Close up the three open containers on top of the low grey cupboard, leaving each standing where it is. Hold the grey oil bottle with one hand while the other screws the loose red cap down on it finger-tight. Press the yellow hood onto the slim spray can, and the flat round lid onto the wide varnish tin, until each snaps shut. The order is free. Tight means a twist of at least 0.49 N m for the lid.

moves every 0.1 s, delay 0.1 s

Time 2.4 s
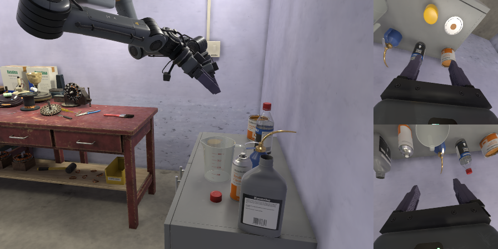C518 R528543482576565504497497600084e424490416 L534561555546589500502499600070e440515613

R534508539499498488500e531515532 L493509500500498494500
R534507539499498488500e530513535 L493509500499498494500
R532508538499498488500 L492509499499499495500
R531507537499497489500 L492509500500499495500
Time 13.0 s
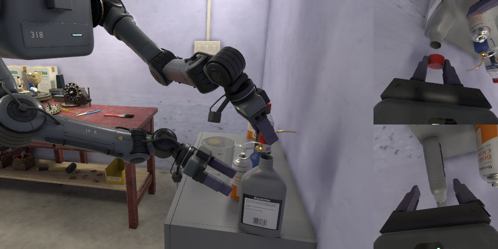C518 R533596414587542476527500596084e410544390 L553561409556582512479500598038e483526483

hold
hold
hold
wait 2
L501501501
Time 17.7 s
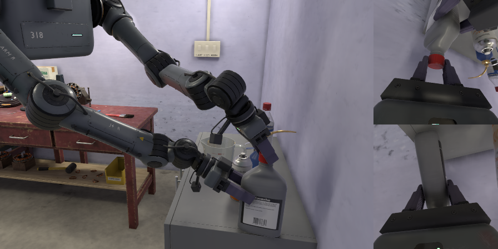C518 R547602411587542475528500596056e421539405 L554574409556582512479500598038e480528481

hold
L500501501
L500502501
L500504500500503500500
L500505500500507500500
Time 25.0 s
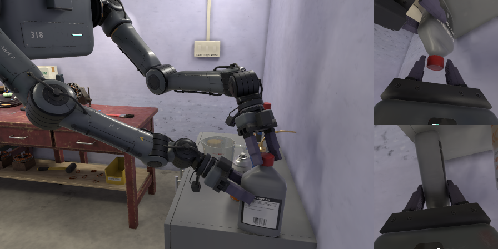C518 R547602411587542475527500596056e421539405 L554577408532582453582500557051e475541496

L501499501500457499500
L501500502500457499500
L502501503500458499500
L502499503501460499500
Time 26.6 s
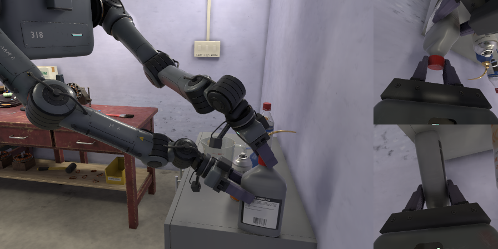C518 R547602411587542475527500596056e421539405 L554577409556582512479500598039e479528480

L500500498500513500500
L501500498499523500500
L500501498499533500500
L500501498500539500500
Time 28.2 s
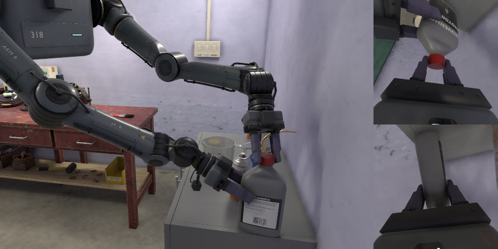C518 R547602411586542473529501596056e422539406 L553577407503582442600500506039e488525491

hold
L500501502501503500513
hold
hold
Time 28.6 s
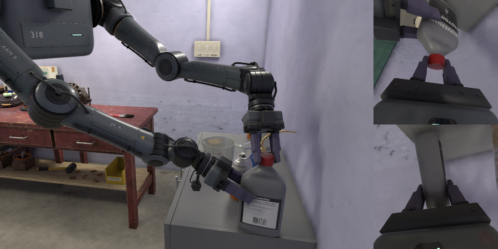C518 R547602411586542473529501596056e422539406 L553577407503582442600500506039e488525491

hold
hold
hold
hold
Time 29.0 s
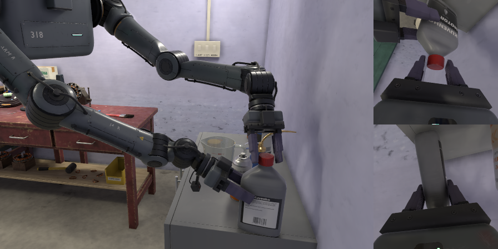C518 R547602411587542476527500596056e421539404 L553577407502582443600500504052e489524491

L500500501500500500500
hold
L500496502
R501500499500500500528 L500490505
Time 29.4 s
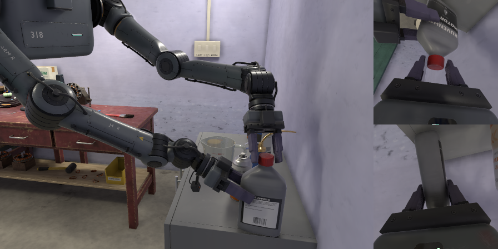C518 R547602411587542476527500596056e421539404 L552577408502582443600500504052e489525491

L499483511
L499479514
R500500500 L499482512
L499488507
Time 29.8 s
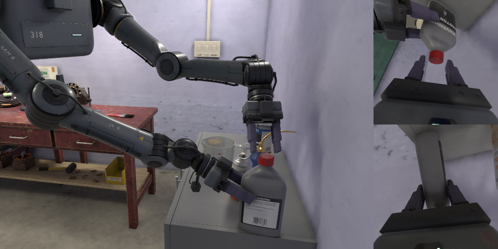C518 R547602411587542476527500596070e421539404 L552569412502582443600500504052e489526493

L499494503
L500498501
hold
hold
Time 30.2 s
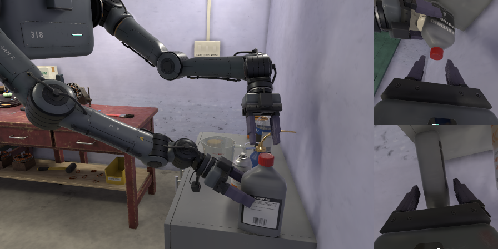C518 R547602411587542476527500596084e421539404 L552567414502582443600500504052e489525493

hold
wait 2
L499499500
hold
hold
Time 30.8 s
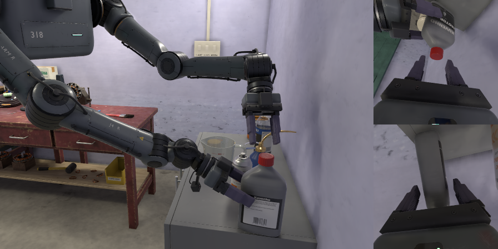C518 R547602411587542476527500596084e421539404 L552566414502582443600500504052e489525493

hold
R497499501 L500499504501496500500
R493496502 L500499509501491500500
R486494504 L498499517502483501500
R481491505 L497498525503477502500
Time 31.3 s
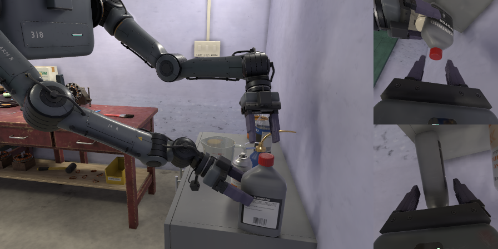C518 R545601412587542475527500596084e418541400 L552566417508583444599500514052e485531495

R478490505e484507477 L497497530504474501500
R477489504500501499500e484506478 L497497533504473501540e475523498
R473488498500503498500e482506478 L496501538504476502540e469520487
R469487490499504498500 L495505544504479503540e464517479
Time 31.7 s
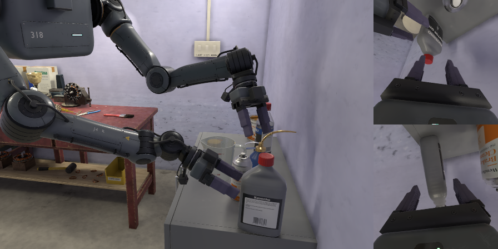C518 R535596414587542475528500596084e410544390 L551564431526586456586500551052e473542493

R466486482499505498500 L494509549503483503537e462515480
R464486477498507497500 L494513554503486503500e465515487
R463486476498508496500 L493515557503487503500e470515497
R462486476498507496500 L493513557503487503500e474515505
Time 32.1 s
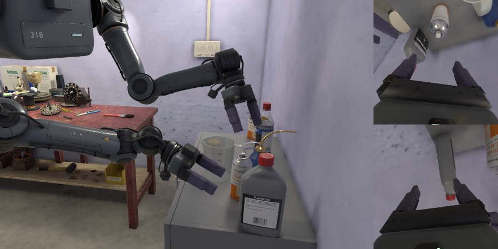C518 R519590406586538466536501593084e400545379 L548569453532589467571501571092e458548488

R462485475498507496500 L493512556503487503500e478514511
R463485474498508496500 L494513555503487504500e483512512
R463485475498508496500 L494513556503487503500e489509511
R463485476498508496500e476505493 L494513556503487503500e492507511
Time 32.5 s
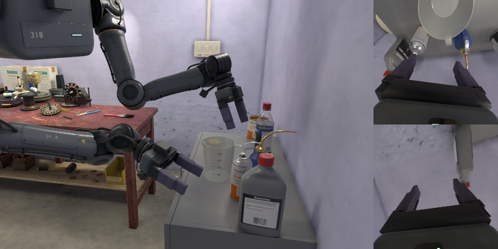C518 R502583395584533456546500589084e392544371 L545575478533592477555502584094e450553492

R463486476498508496500e467512501 L493513555503487503500e493507512
R465487477498508496500e463515505 L492514555502487503500
R473489482498506497500e468512507 L490516554502489502500
R482492487498504498500e477509507 L489519550502491501500
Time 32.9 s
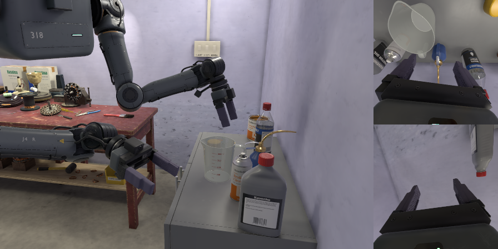C518 R486577386580528447555499583084e377549372 L542581503532594486537501593094e447556497

R491496493e486507507 L487523548501492501500
Re493505506 L484525546500493500500
L483525545500494500500
L483526545500495500500
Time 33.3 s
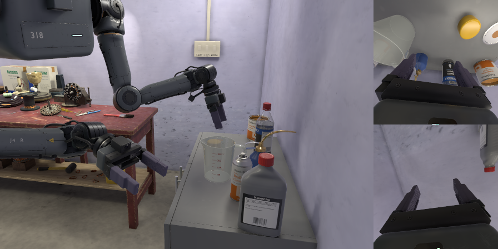C518 R483576383579526445557500582084e373551373 L535591524533594491526500596094e442559504

L484525544500495500500
L486523540501495500500
L490516530501496500500
L493510519500497500500
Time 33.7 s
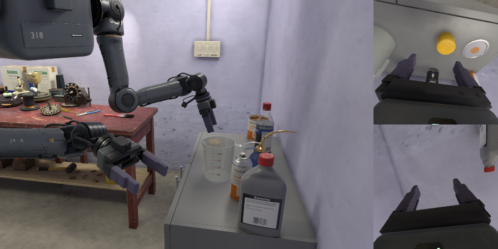C518 R483576383579526445557500582084e373551373 L529602543533594494519500598094e437562512

L497505508
R500500499
hold
hold
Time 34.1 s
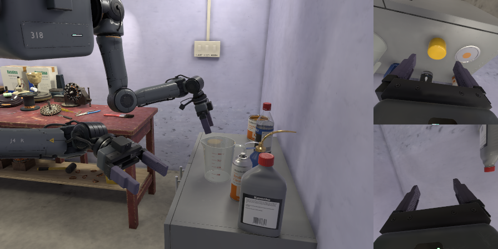C518 R483576383579526445557500582084e373551373 L528604546533594494517500598094e436562513

L502504500
L504511500
L505521500
L507529500
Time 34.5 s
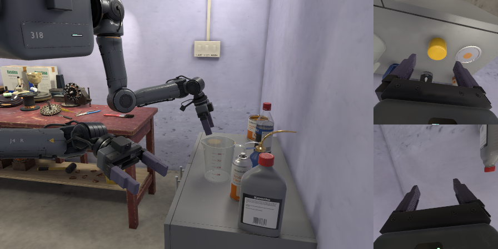C518 R483576383579526445557500582084e373551373 L529607546533594494517500598094e433563521

L508532501
L509531500
L508526499
L506520500
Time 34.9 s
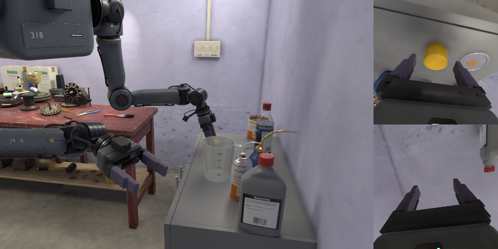C518 R483576383579526445557500582084e373551373 L533621546533594494518500598094e430563534

L505513500
L503507500
L501503499
hold
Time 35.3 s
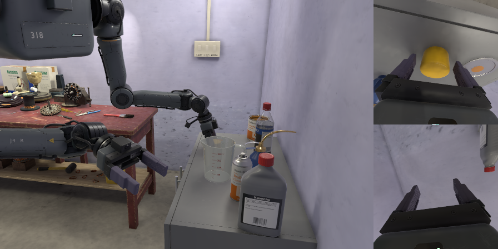C518 R483576383579526445557500582084e373551373 L534626546533594494518500598094e431562537

hold
L500500500500500500460
hold
hold
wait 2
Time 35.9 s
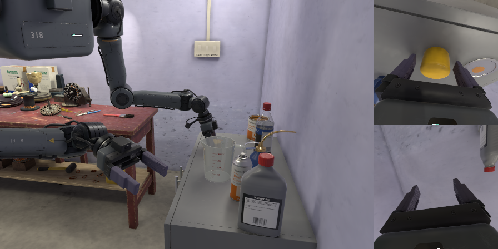C518 R483576383579526445557500582084e373551373 L534626546534594494518500598081e431562537

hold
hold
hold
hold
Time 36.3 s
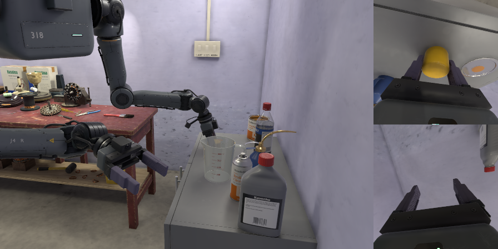C518 R483576383579526445557500582084e373551373 L535625546534594494518500598059e431562537

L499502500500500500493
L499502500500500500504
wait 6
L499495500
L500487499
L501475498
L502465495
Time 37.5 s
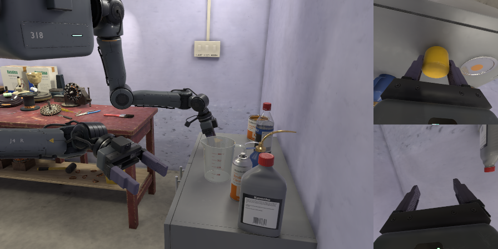C518 R482576383579526445557500582084e373551373 L534621546534594494518500598060e431563534

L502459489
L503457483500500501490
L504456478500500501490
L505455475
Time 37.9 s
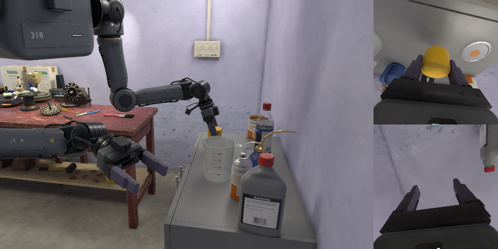C518 R482576383579526445557500582084e373551373 L535603540534594494517500598064e439562516

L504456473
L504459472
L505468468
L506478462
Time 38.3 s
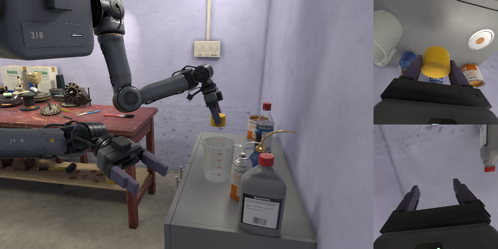C518 R483576383579526445557500582084e373551373 L537585528534594494517500598065e445558501

L506488455
L507495451e498502507
L507499450e501502510
L507499449e504502512
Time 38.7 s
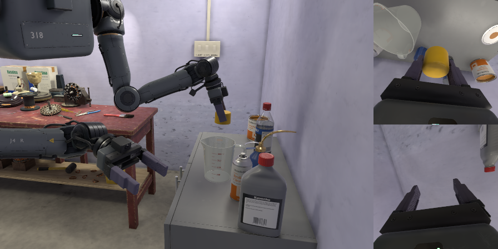C518 R482576383579526445557500582084e373551373 L540580508533594494517500598059e444559504

L507499449e509501511
L508499449e514499509
L508499449e517497507
L507499449e520494504
